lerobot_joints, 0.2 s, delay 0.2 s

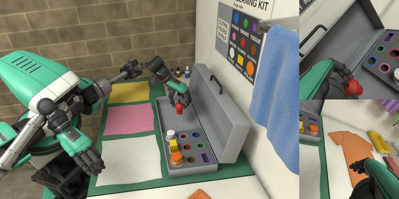R joints 122 40 -58 121 -103 112 -108, 488 -92 173, 0 0 -100, 100 0 0, 96, tips 15 -12 123, 21 106 124, 4 106 125, -13 107 122, -28 104 102. L joints 137 74 -86 106 75 -89 47, 586 367 139, 0 0 -100, -95 -31 0, 33, tips 15 -21 125, 23 -69 126, 6 -69 126, -10 -43 56, -22 -42 51. Torso joints 67. Base. Camera 967 -340 707, -52 66 -55, 82 56 -10
{"right_j1.pos": 121.8, "right_j2.pos": 40.3, "right_j3.pos": -57.8, "right_j4.pos": 120.9, "right_j5.pos": -102.8, "right_j6.pos": 111.6, "right_j7.pos": -107.9, "right_grip.pos": 100, "right_thumb_x.pos": 14.9, "right_thumb_y.pos": -12.0, "right_thumb_z.pos": 123.1, "right_index_x.pos": 21.1, "right_index_y.pos": 105.6, "right_index_z.pos": 124.2, "right_middle_x.pos": 3.9, "right_middle_y.pos": 106.3, "right_middle_z.pos": 125.3, "right_ring_x.pos": -12.5, "right_ring_y.pos": 106.7, "right_ring_z.pos": 121.6, "right_little_x.pos": -28.1, "right_little_y.pos": 104.4, "right_little_z.pos": 102.2, "left_j1.pos": 136.5, "left_j2.pos": 74.1, "left_j3.pos": -86.3, "left_j4.pos": 105.6, "left_j5.pos": 75.1, "left_j6.pos": -89.0, "left_j7.pos": 47.1, "left_grip.pos": 35, "left_thumb_x.pos": 14.9, "left_thumb_y.pos": -20.7, "left_thumb_z.pos": 124.7, "left_index_x.pos": 23.2, "left_index_y.pos": -69.1, "left_index_z.pos": 125.6, "left_middle_x.pos": 6.2, "left_middle_y.pos": -68.8, "left_middle_z.pos": 125.6, "left_ring_x.pos": -10.0, "left_ring_y.pos": -42.5, "left_ring_z.pos": 56.1, "left_little_x.pos": -21.9, "left_little_y.pos": -41.8, "left_little_z.pos": 50.9, "t1.pos": 67.2, "forward.pos": 0.0, "left.pos": 0.0, "turn_left.pos": 0.0}

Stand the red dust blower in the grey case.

{"right_j1.pos": 121.7, "right_j2.pos": 40.3, "right_j3.pos": -57.8, "right_j4.pos": 120.9, "right_j5.pos": -102.8, "right_j6.pos": 111.6, "right_j7.pos": -107.9, "right_grip.pos": 100, "right_thumb_x.pos": 14.9, "right_thumb_y.pos": -12.0, "right_thumb_z.pos": 123.1, "right_index_x.pos": 21.1, "right_index_y.pos": 105.6, "right_index_z.pos": 124.3, "right_middle_x.pos": 3.9, "right_middle_y.pos": 106.3, "right_middle_z.pos": 125.3, "right_ring_x.pos": -12.6, "right_ring_y.pos": 106.7, "right_ring_z.pos": 121.6, "right_little_x.pos": -28.2, "right_little_y.pos": 104.3, "right_little_z.pos": 102.2, "left_j1.pos": 132.5, "left_j2.pos": 63.8, "left_j3.pos": -84.9, "left_j4.pos": 98.3, "left_j5.pos": 77.8, "left_j6.pos": -81.8, "left_j7.pos": 39.5, "left_grip.pos": 19, "left_thumb_x.pos": 15.2, "left_thumb_y.pos": -32.8, "left_thumb_z.pos": 122.6, "left_index_x.pos": 22.5, "left_index_y.pos": -63.4, "left_index_z.pos": 124.5, "left_middle_x.pos": 6.1, "left_middle_y.pos": -62.1, "left_middle_z.pos": 123.6, "left_ring_x.pos": -10.1, "left_ring_y.pos": -42.8, "left_ring_z.pos": 56.0, "left_little_x.pos": -21.2, "left_little_y.pos": -41.0, "left_little_z.pos": 51.4, "t1.pos": 67.2, "forward.pos": 0.0, "left.pos": 0.0, "turn_left.pos": 0.0}
